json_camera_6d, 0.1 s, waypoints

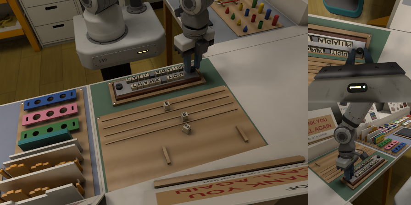R 120 -114 760, 6 65 75, 86 -41 29, 25. Camera 1349, -6 -65 -75
{"arm": {"position": [0.120, -0.114, 0.760], "rotation": [-0.501, -0.632, 0.592, 0.863, -0.415, 0.288], "gripper": 0.025}}

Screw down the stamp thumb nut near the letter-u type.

{"arm": {"position": [0.120, -0.114, 0.760], "rotation": [-0.546, -0.609, 0.575, 0.835, -0.448, 0.319], "gripper": 0.025}}
